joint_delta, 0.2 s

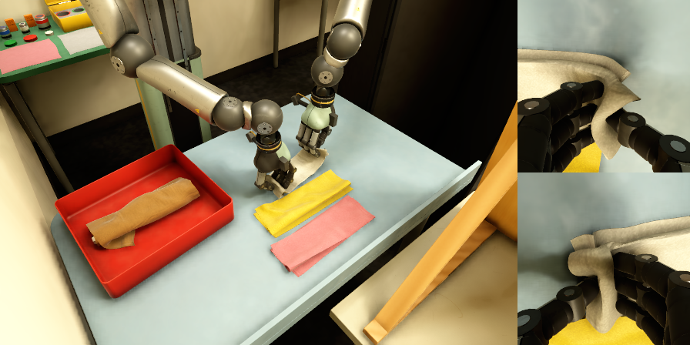R joints 12 -6 -20 70 -29 -79 -44, 476 5 18, 0 13 -99, -6 99 13, 13, tips 0 -13 142, 23 16 146, 0 18 146, -23 17 146. L joints 63 33 -105 87 -56 -20 54, 457 163 52, 0 -5 -100, -6 100 -5, 3, tips 0 10 144, 23 -9 146, 0 -11 147, -23 -9 146. Torso joints 919. Base. Camera 984 -413 714, -58 41 -70, 60 80 -2

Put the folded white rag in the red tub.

R494496514501493508496495t500503500i500497499m500497500r500497500 L500500500500500500500497t500498499i500500500m500503499r500500500 B500500500
